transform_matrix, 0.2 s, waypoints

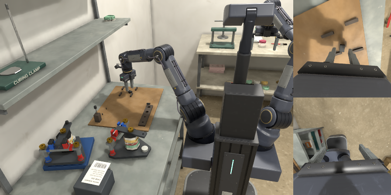R 418 -152 311, 0 0 -100, 0 -100 0, 110. L 297 648 50, 0 0 -100, 92 -39 0, 40. Base. Camera -953 124 799, 81 26 -53, 27 -96 -7
right matrix: 1.000 0.000 -0.002 0.418 0.000 -1.000 -0.001 -0.152 -0.002 0.001 -1.000 0.311; gripper: 0.110
left matrix: 0.387 0.922 0.001 0.297 0.922 -0.387 -0.002 0.648 -0.001 0.002 -1.000 0.050; gripper: 0.040
base: 0.000 0.000 0.000

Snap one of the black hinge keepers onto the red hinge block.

right matrix: 1.000 0.000 -0.001 0.418 0.000 -1.000 0.000 -0.152 -0.001 0.000 -1.000 0.311
left matrix: 0.387 0.922 0.001 0.297 0.922 -0.387 -0.002 0.649 -0.001 0.002 -1.000 0.041; gripper: 0.030
